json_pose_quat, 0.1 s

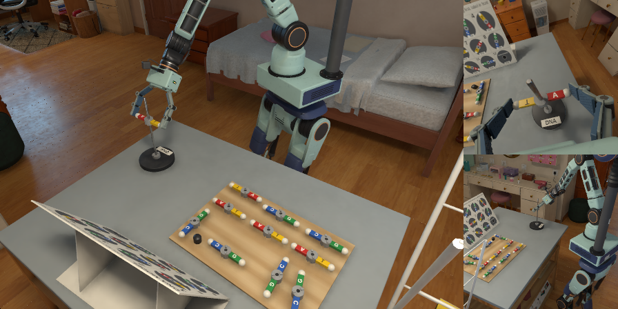R 616 -28 1022, 62 24 -74, 37 -93 1, 127. Base. Camera 892 943 1641, -42 -66 -63, -84 55 -2
{"arm": {"position": [0.616, -0.028, 1.022], "rotation": [0.065, -0.917, -0.176, -0.353], "gripper": 0.127}, "base": [0.000, 0.000, 0.000]}

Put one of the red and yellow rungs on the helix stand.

{"arm": {"position": [0.619, -0.028, 0.982], "rotation": [0.061, -0.915, -0.177, -0.356], "gripper": 0.112}}
